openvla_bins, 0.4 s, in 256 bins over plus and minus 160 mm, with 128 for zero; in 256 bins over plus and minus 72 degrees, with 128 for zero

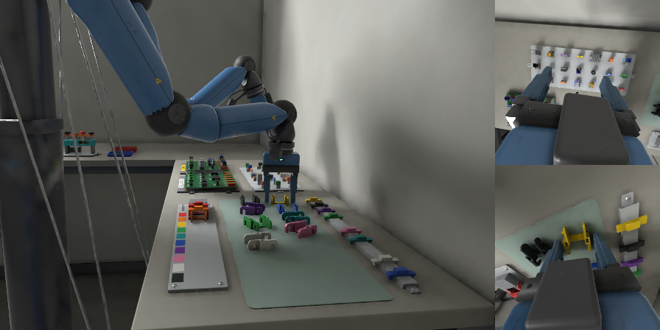R 88 88 1013, -2 99 17, 100 2 -6, 59. L 73 -129 1308, 36 87 33, 7 33 -94, 94. Base. Camera 278, 2 -98 -17

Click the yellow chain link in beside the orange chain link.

128 131 128 128 128 128 48 128 128 128 128 128 128 255 128 128 128
